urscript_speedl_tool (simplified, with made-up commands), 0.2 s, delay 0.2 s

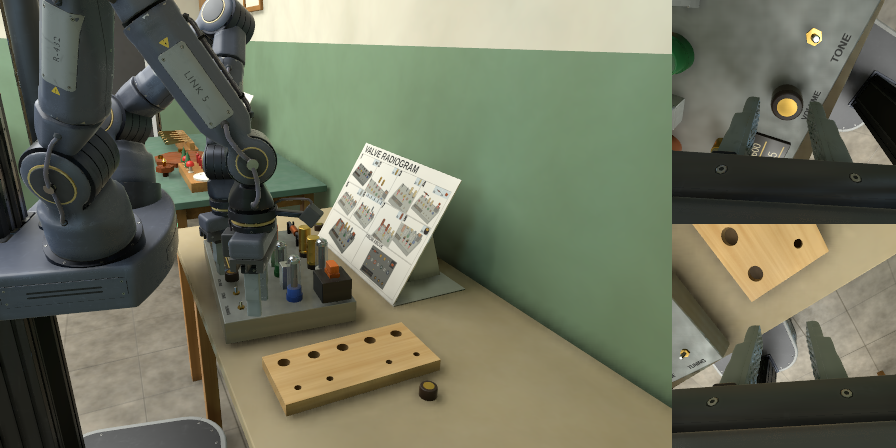R -117 376 663, 0 100 0, -7 0 -100, 38. L -217 452 944, 0 100 0, -81 0 -58, 41. Base. Camera 538, 0 35 94, 100 -1 0

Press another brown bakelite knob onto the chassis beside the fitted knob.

right: speedl(in_tool([-0.040, 0.008, -0.001, 0.00, -0.02, 0.04]), a=5)
right: rq_move(167)
left: speedl(in_tool([-0.140, -0.222, -0.122, 0.00, 0.00, 0.00]), a=5)
left: rq_move(138)
set_base([0.000, 0.000, 0.00])
